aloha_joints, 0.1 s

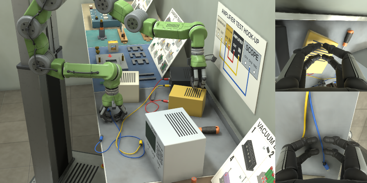R joints -6 -37 33 96 144 111 -54, 309 -171 -3, 0 1 -100, -91 -41 0, 12, tips 18 -15 130, 18 13 129, -18 13 130, -18 -13 130. L joints -11 39 14 43 161 104 -89, 666 21 126, 11 -27 -96, 36 -89 29, 2, tips 18 11 144, 18 -7 145, -18 -8 144, -18 9 144. Torso joints 794. Base. Camera 806 -1637 1014, -22 84 -49, 97 25 0
[-0.194, 0.673, 0.242, 0.750, 2.816, 1.813, -1.560, 0.02, 0.018, 0.011, 0.144, 0.018, -0.007, 0.145, -0.018, -0.008, 0.144, -0.018, 0.009, 0.144, -0.110, -0.653, 0.578, 1.675, 2.514, 1.945, -0.948, 0.09, 0.018, -0.015, 0.130, 0.018, 0.013, 0.129, -0.018, 0.013, 0.130, -0.018, -0.013, 0.130, 0.794, 0.000, 0.000, 0.000]

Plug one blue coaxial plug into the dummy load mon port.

[-0.194, 0.676, 0.241, 0.748, 2.817, 1.812, -1.560, 0.00, 0.018, -0.013, 0.130, 0.018, 0.025, 0.121, -0.018, 0.024, 0.121, -0.018, -0.023, 0.121, -0.111, -0.652, 0.577, 1.675, 2.514, 1.946, -0.943, 0.19, 0.018, -0.020, 0.131, 0.018, 0.020, 0.131, -0.018, 0.020, 0.130, -0.018, -0.021, 0.131, 0.794, 0.000, 0.000, 0.000]
